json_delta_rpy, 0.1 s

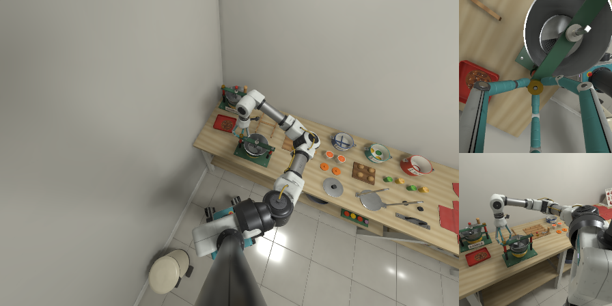R 517 -270 990, 0 0 -100, -78 62 0, 24, tips 0 -18 199, 16 9 199, -16 9 200. Camera 49 -29 1892, 38 -12 -92, -32 -95 0

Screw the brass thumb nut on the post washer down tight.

{"arm": {"position": {"x": 0.8, "y": -0.2, "z": -0.1}, "rotation": {"roll": 0.0, "pitch": 0.1, "yaw": -13.0}, "grip": 0.05}}
